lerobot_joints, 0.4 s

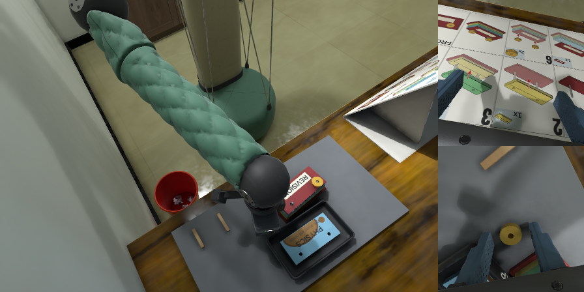R joints 38 32 -43 60 47 -79 -54, 868 -418 29, 0 0 -100, -93 37 0, 44. L joints 47 35 -55 93 55 -97 45, 806 193 245, 0 0 -100, 0 100 0, 110. Torso joints 930. Base. Camera 1020 -542 654, -51 20 -84, 50 86 -10
{"right_j1.pos": 37.7, "right_j2.pos": 32.1, "right_j3.pos": -42.6, "right_j4.pos": 60.4, "right_j5.pos": 47.3, "right_j6.pos": -78.7, "right_j7.pos": -54.2, "right_grip.pos": 40, "left_j1.pos": 46.8, "left_j2.pos": 34.6, "left_j3.pos": -55.1, "left_j4.pos": 92.9, "left_j5.pos": 55.5, "left_j6.pos": -97.1, "left_j7.pos": 45.1, "left_grip.pos": 100, "t1.pos": 930.3, "forward.pos": 0.0, "left.pos": 0.0, "turn_left.pos": 0.0}

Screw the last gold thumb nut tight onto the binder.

{"right_j1.pos": 37.7, "right_j2.pos": 31.7, "right_j3.pos": -42.6, "right_j4.pos": 59.7, "right_j5.pos": 47.3, "right_j6.pos": -78.3, "right_j7.pos": -54.5, "right_grip.pos": 14, "left_j1.pos": 46.8, "left_j2.pos": 34.6, "left_j3.pos": -55.1, "left_j4.pos": 93.0, "left_j5.pos": 55.5, "left_j6.pos": -97.1, "left_j7.pos": 45.1, "left_grip.pos": 100, "t1.pos": 930.4, "forward.pos": 0.0, "left.pos": 0.0, "turn_left.pos": 0.0}
